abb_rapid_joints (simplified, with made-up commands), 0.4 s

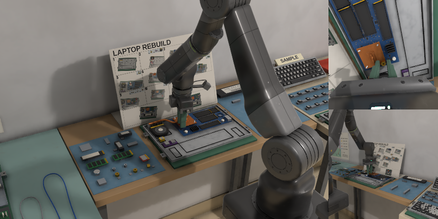R joints -15 43 93 0 44 117, 536 59 41, 0 0 -100, -98 21 0, 20. Torso joints 433. Base. Camera -507 653 835, 76 -38 -52, -45 -89 -1
MoveAbsJ [-14.7,43.3,92.6,0.2,43.8,116.5], v10, fine, tool0;
g_MoveTo 19.7;
Set_torso [432.8];
Set_base [0.0,0.0,0.0];

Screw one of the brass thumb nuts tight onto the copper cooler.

MoveAbsJ [-14.9,43.3,92.7,0.4,43.5,61.6], v10, fine, tool0;
Set_base [-0.1,0.0,0.0];
